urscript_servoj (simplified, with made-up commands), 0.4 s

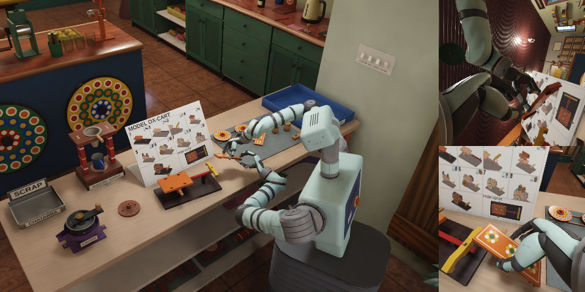R joints 83 76 -76 112 77 -58 131, 573 -196 920, 11 62 -78, 83 -50 -27, 29, tips 13 11 104, 13 67 105, 5 37 54. L joints 69 -5 -82 81 -17 -110 102, 485 -189 934, 96 11 -27, -29 42 -86, 23, tips 13 -22 105, 18 -57 106, 3 -58 105. Torso joints 194. Base. Camera -68 1143 2088, 36 -71 -60, -88 -48 4
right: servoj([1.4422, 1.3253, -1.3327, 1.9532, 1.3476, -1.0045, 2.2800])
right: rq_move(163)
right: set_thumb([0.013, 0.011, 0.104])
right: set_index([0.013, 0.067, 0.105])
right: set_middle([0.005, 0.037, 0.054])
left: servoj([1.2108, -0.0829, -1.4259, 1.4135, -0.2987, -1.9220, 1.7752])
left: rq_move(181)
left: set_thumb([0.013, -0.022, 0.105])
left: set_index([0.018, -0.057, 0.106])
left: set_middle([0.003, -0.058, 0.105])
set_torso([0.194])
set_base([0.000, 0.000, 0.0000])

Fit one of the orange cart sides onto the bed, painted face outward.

right: servoj([1.5690, 1.2278, -1.3691, 1.8273, 1.7725, -1.1972, 2.1075])
right: rq_move(211)
right: set_thumb([0.013, 0.017, 0.104])
right: set_index([0.014, 0.059, 0.105])
right: set_middle([0.005, 0.037, 0.055])
left: servoj([1.2111, -0.0839, -1.4260, 1.4137, -0.2985, -1.9220, 1.7743])
left: set_index([0.018, -0.057, 0.105])
